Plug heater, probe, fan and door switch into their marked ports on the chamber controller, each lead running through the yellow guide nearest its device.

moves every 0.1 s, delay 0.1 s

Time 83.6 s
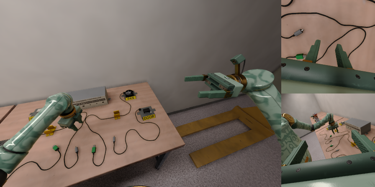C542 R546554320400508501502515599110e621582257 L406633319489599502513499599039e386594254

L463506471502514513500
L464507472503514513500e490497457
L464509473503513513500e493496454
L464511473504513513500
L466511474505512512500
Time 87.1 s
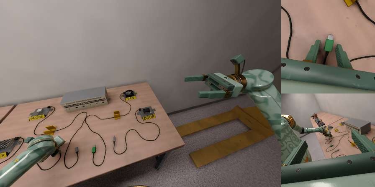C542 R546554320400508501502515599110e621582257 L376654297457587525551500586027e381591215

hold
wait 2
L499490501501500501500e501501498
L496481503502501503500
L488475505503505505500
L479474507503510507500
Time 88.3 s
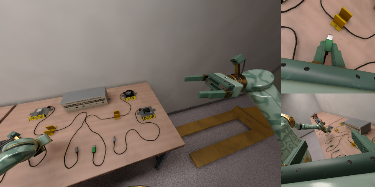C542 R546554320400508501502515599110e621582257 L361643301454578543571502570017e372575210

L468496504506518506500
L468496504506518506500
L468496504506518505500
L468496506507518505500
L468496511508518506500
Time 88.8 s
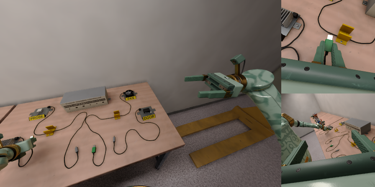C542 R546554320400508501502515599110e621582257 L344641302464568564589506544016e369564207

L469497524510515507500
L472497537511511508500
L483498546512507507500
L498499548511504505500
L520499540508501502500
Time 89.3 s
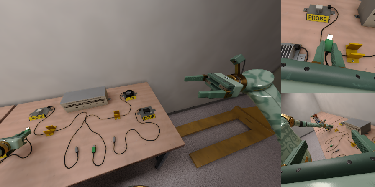C542 R546554320400509501502515599110e621582257 L329640317474552581597512523016e369572217

L536499528504500499500
L546500518502499497500
L547499514502499496500
L547500513502499496500e513520497
L546500514500499495500e513519500
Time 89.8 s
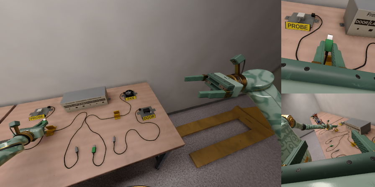C542 R546554320400508501502515599110e621582257 L346640331474545585597510523016e374583221

L547502515496498494500e506511509
L547504515491498493500e499501518
L548507516486498492500e495496527
L547508515484498492500e497497534
L548507516484498493500e504505535
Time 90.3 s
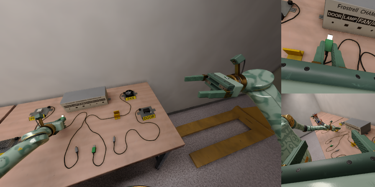C542 R546554320400508501502515599110e621582257 L371642339477556579596502526016e377588227

L551505518486499494500e514515536
L553503519489500495500
L553501520492500497500
L552501521493500498500
L552501521494500498500e536521534
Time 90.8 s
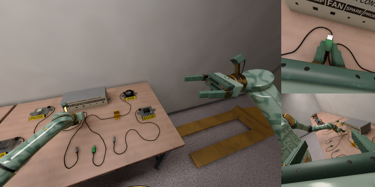C542 R546554320400508501502515599110e621581257 L397644349481574564596500528016e385596245

L551501522493500497500e540518535
L548502523493500497500
L537503528493500498500
L526504531493500498500
L515503529493500498500
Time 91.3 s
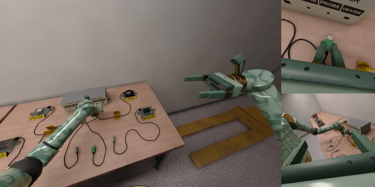C542 R546554320400508501502515599110e621582257 L422645362484582554596500528016e404603264

L508502523495500498500
L502501512
hold
hold
hold
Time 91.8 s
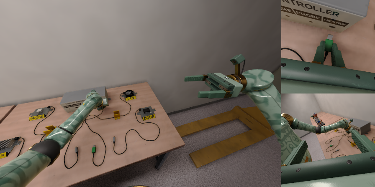C542 R546554320400508501502515599110e621582257 L426646371486586548596500528016e412599275

hold
hold
L499499506499499501500
L498498512
L497498514499500501500
L497499512
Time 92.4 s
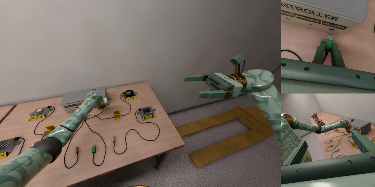C542 R546554320400508501502515599110e621582257 L425646374485587547596501529016e413598278

L497499511
L496499512
L496501514
L496502515
L495502516
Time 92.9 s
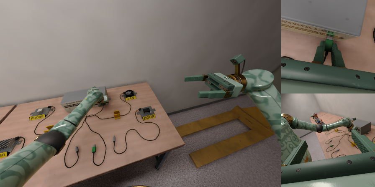C542 R546554320400508501502514599110e621582258 L424645379485587546596502528017e415595283

L495502518
L495502517
hold
L497502510
L499502505
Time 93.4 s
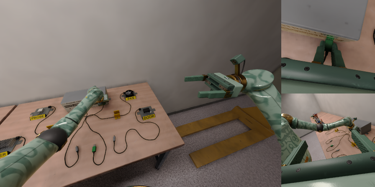C541 R546554320400508501502514599110e621582259 L423645381485588545596502528017e416593286

L500502502
L501502500
L501502499
hold
hold
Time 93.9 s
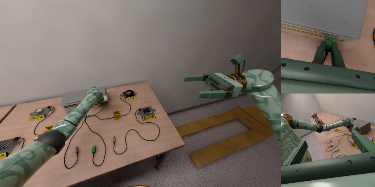C542 R546554320400508501502515599110e621582257 L424645379484587547596502528016e415595282

L501501499500500500523
hold
hold
hold
L500499499
L501492496
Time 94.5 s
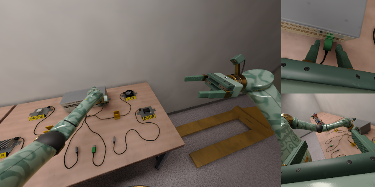C542 R546554320400508501502515599110e621582257 L424646379484587547596502529039e415595282

L502484490
L502473482
L503467473500499500500
L497470462500497500500e486513475
L492481453500494499500
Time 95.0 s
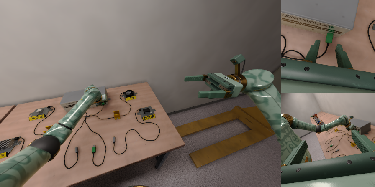C542 R546554320400508501502515599110e621582257 L425636372484586548596502529039e410597277

L486490449500493500500
L484496447499492500500
L484500447499492500500
L484502446499492500500e485509456
L484504446499492500500e487507455
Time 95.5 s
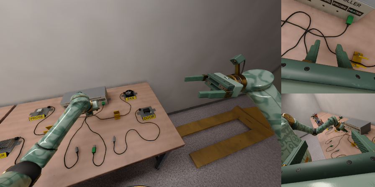C542 R546554320400508501502515599110e621582257 L419630346479586546592501540039e401604258

L485506446499492500500e487504454
L486508447499492500500e486500452
L486510447499492500500e487496451
L487512447499492500500e488492449
L488513447499493500500e489488448
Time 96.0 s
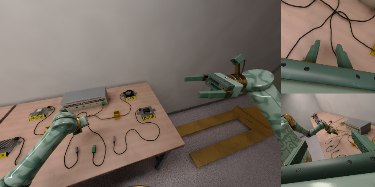C542 R546554320400508501502515599110e621582257 L411634319474587542585500552039e394605233

L489514449499493499500e491485449
L489515453499494499500e493483453
L491512463499495500500
L495508475
L498504487500498500500
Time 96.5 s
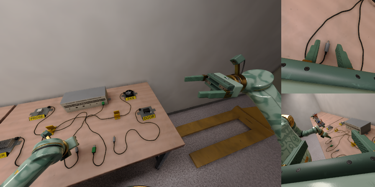C542 R546554320400508501502515599110e621582257 L406640294471588538579500561039e389597209

hold
L499500499
hold
L500501500
L502507503500501501500
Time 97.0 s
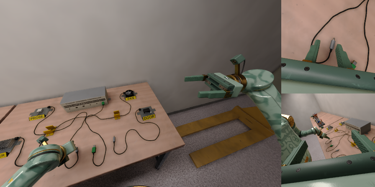C542 R546554320400508501502515599110e621582257 L405641291470588538578500563039e389596205

L504515506500502501500
L506523509501503501500
L506526510501503501500
L505522506
L502515502
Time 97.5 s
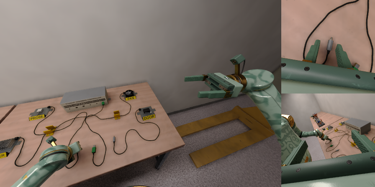C542 R546554320400508501502515599110e621582257 L407650294470587539580501560039e390598208

L501507500
L500503500
L500502500500501499500
hold
hold
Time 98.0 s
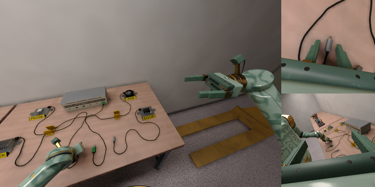C542 R546554320400508501502515599110e621582257 L408654295470587540581500559040e391599209

L500502500500500500460
hold
hold
hold
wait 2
L499492502500503500500
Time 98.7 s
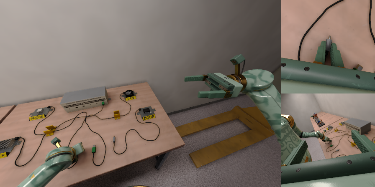C542 R546554320400508501502515599110e621582257 L408654295470587540581500559013e391599209

L499482506500505500500
L500469514500509500500e488492511
L503463522500511500500
L506469535501510500500
L509480547501508500500
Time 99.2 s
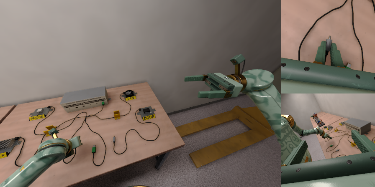C542 R546554320400508501502515599110e621582257 L409642302476586544588500548013e386596213

L510489554501507500500e509515549
L511493555502507500500e514515548
L512494556502507500500e516512548
L512494556502506500500e517507548
L511495556502506500500e518504546
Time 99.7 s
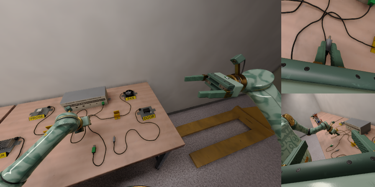C542 R546554320400508501502515599110e621582257 L414636330481586548593501536013e390602238

L510497556502506500500e518501544
L506504553501505500500e518498541
L500512548500503499500
L495520543499502499500
L492524537498501499500
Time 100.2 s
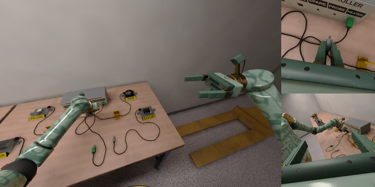C542 R546554320400508501502515599110e621582257 L416639357485585550596500529013e399601260

L492520529498500499500
L493513522
L496506511
L499503503
hold
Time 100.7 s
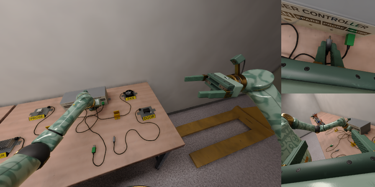C542 R546554320400508501502515599110e621582257 L413646369486587548596500528013e405598272

hold
L499500503500500501500
L497500507
L497500509499500501500
L497500509
L498499509
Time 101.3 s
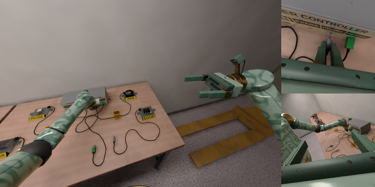C542 R546554320400508501502515599110e621582257 L412646372485587547596501528013e406597274

L498500509
L497500512
L495500515
L494500517
L494501519
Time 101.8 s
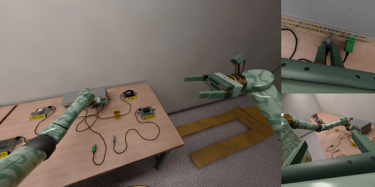C541 R546554320400508501502514599110e621582259 L412646375485588545596502528013e408595280

L495502515
L496502513
L497502508
L499502503
L500501500
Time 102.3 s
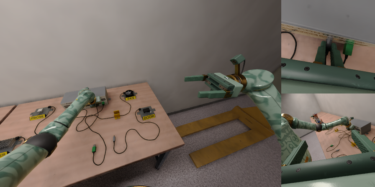C542 R546554320400508501502514599110e621582258 L411646376485588545596502528013e408594281

L501501498
L501501498501501500500
L501501498
hold
hold
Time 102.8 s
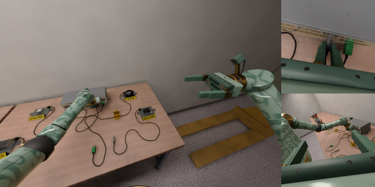C542 R546554320400508501502515599110e621582257 L412646375485587547596502528013e407595277

L501501497500500500527
hold
hold
hold
L501496498
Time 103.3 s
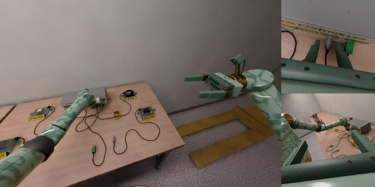C542 R546554320400508501502515599110e621582257 L412646374485587548596502528040e407596277

L502489494
L503479487
L505469479e490505486
L507469470e489508480
L509474460
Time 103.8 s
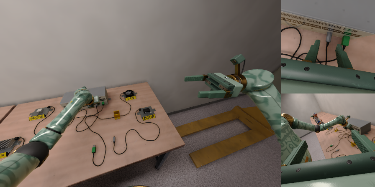C542 R546554320400508501502515599110e621582257 L414636368485587548596501528040e404597273

L509484453500499500500
L510493450
L510499449499499500500
L510501448499499500500e490508463
L511503447e492508461
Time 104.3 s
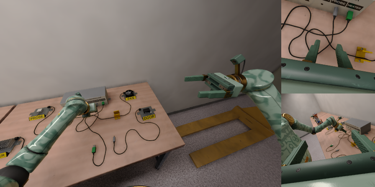C542 R546554320400508501502515599110e621582257 L419631343484586548596501529040e396601256

L511505448499499499500e492505461
L510507448e492502461
L510509448499499500500
L510511448499499500500
L511513449499499500500
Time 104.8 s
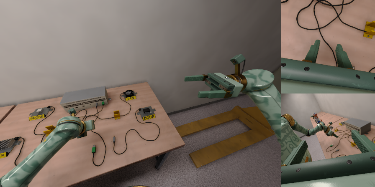C542 R546554320400508501502515599110e621582257 L424634317485587548595500530040e392603236

L510515451499499500500
L510515453499499500500
L509513460e500493468
L506510470499499500500e501495475
L504506482
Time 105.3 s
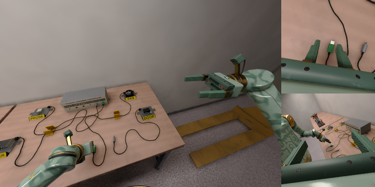C542 R546554320400508501502515599110e621582257 L430640294484587547595500532040e389599216

hold
L501501499
L500500500
hold
hold
L502507503500502500500
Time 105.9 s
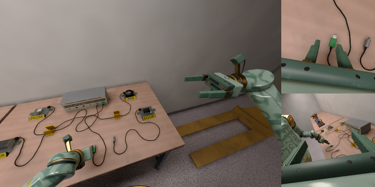C542 R546554320400508501502515599110e621582257 L430641290484587546595501532040e389599212

L505516507501504500500
L507523510501506500500
L507526510501507500500
L505521507
L502514502
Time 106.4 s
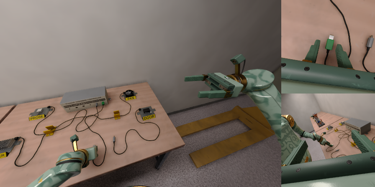C542 R546554320400508501502515599110e621582257 L433650294487587548597500525040e389599216

L501507500
L500504499
hold
hold
L500503499499501500460
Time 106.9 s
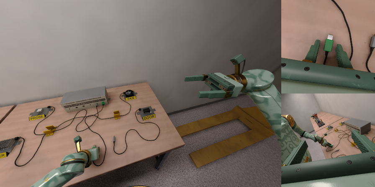C542 R546554320400508501502515599110e621582257 L433654295488586549597500524040e389600217

hold
L499503500500500500500
hold
hold
hold
L498494501499499500500
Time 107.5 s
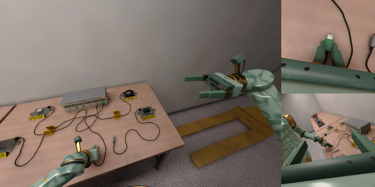C542 R546554320400508501502515599110e621582257 L433654295488586549597500523017e389599217

L497484504
L495472509500497500500e502502504
L491465515500496500500e502504508
L482469525501497500500e496500516
L474478534
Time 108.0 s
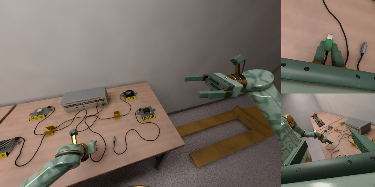C542 R546554320400508501502515599110e621581257 L430642300486587548596500527017e389600219

L469487540501499500500
L467491542502500500500
L466494541
L466494541502500501500e492491521
L466494542e496494522
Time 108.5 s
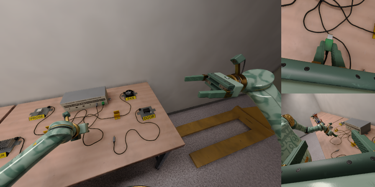C542 R546554320400508501502515599110e621582257 L414637320486586549596500528017e382595231

L466495542502500500500e498494523
L467496542502500500500e499495524
L469499542e503498526
L474506540e508502528
L479514539499500500500e514504530
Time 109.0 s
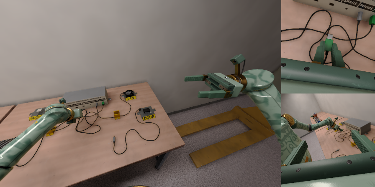C542 R546554320400508501502515599110e621582257 L397636342485585551596500528017e382592244

L485520536498500500500e518506532
L490522533498500499500
L493519527498500500500
L495512520499500500500
L498506511
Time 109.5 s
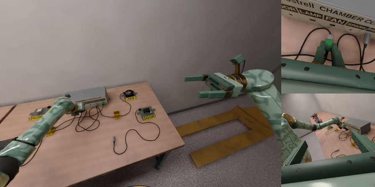C542 R546554320400508501502515599110e621582257 L390645359486587548596500528017e390594260

hold
hold
hold
hold
L499500503500500501500
L498500506499501502500
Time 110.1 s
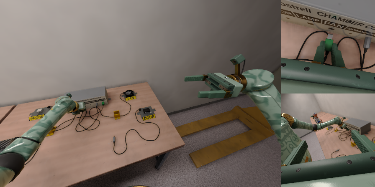C542 R546554320400508501502515599110e621582257 L390646361486587548596500528017e392594263

L497500509
L497500510
L497500510
L497500511
L496500512
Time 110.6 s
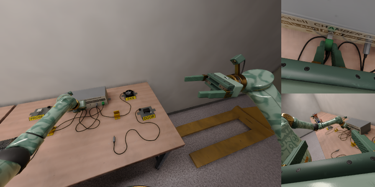C542 R546554320400508501502515599110e621582257 L388646366485587547596502527017e394593268

L496501514
L495501515
L495501516
L495501516
hold
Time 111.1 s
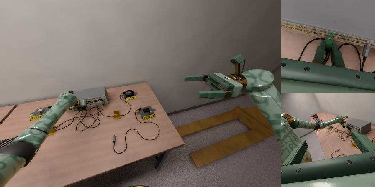C541 R546554320400508501502514599110e621582259 L387646369485588545596502527017e395592273

L497501509
L499501503
L500501500
L501501498
hold
